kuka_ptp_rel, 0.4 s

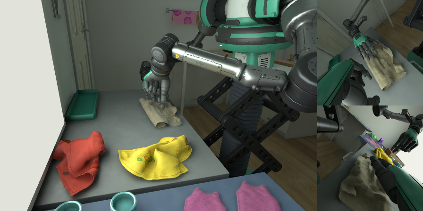R joints 14 43 -30 98 99 -65 -86, 374 -107 728, 1 37 -93, -7 93 37, 28, tips 55 104 74, 27 144 97, 4 150 106, -17 145 97, -40 123 85. L joints 38 48 -40 112 84 -76 -48, 404 113 837, -1 -1 -100, 3 100 -1, 25, tips 15 -19 124, 15 -74 125, 6 -43 74, -10 -40 66, -21 -39 59. Torso joints 238. Base. Camera 562 718 1089, -22 -89 -39, -97 23 2

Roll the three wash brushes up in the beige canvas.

R: PTP_REL {A1 -0.06, A2 -0.45, A3 -0.18, A4 -0.96, A5 -0.07, A6 0.04, A7 -0.87}
R: GRIP(28.1)
